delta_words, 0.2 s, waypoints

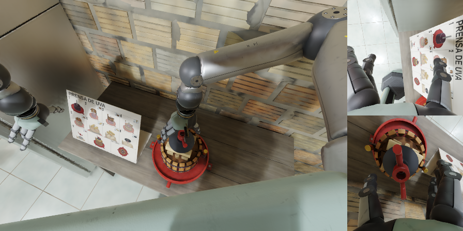R 30 590 294, -7 100 -3, -98 -8 -16, 126, tips 0 -76 145, 23 74 146, 0 74 147, -23 70 150. L -497 539 309, -36 91 21, 51 0 86, 126, tips 0 76 145, 23 -102 129, 0 -74 146, -23 -101 130. Base. Camera 870, 0 84 54, 100 0 0

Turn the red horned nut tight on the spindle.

R left 7 up 8 near 11 tipnear 1 tipleft 9t500500500i500501500m500500500r500505497 L right 2 up 1 tipaway 0t500500500i500500500m500499500r500499499 B500500500
